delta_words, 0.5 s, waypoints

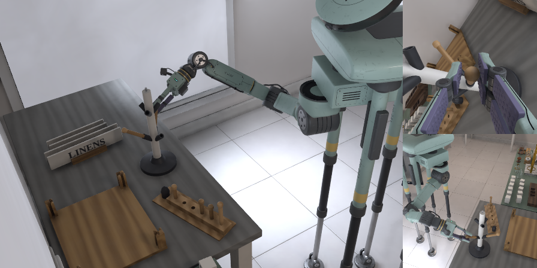R -239 899 1417, -68 44 -58, -6 76 64, 22. Base. Camera 1101, -4 59 81, 100 7 0

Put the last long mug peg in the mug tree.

R right 6 up 8 away 12 tipaway 0 open 5 B500501500
